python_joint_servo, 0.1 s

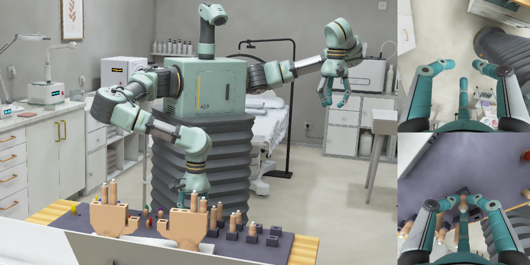R joints 86 49 -108 111 -125 84 54, 445 -250 61, -1 0 -100, -97 24 1, 15, tips 0 -16 147, 13 7 148, -14 8 147. L joints 119 53 -91 109 -115 133 -80, 418 280 389, 0 0 -100, 0 -100 0, 39, tips 0 27 147, 24 -14 147, -24 -14 147. Torso joints 479. Base. Camera 1745 -935 653, -86 46 -22, 46 89 4
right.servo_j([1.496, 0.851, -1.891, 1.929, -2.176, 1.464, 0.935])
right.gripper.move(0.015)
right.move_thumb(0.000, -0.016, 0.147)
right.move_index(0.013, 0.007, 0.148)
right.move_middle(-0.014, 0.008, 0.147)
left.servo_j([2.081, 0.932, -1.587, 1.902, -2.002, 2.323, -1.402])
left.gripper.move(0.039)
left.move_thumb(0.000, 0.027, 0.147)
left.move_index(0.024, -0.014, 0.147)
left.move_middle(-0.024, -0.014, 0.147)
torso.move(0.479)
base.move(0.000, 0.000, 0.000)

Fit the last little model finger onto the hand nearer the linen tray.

right.servo_j([1.498, 0.851, -1.891, 1.929, -2.174, 1.466, 0.934])
right.gripper.move(0.000)
right.move_thumb(0.000, -0.004, 0.140)
right.move_index(-0.003, -0.002, 0.137)
right.move_middle(0.002, -0.001, 0.137)
left.servo_j([2.081, 0.932, -1.587, 1.900, -2.002, 2.323, -1.402])
left.gripper.move(0.040)
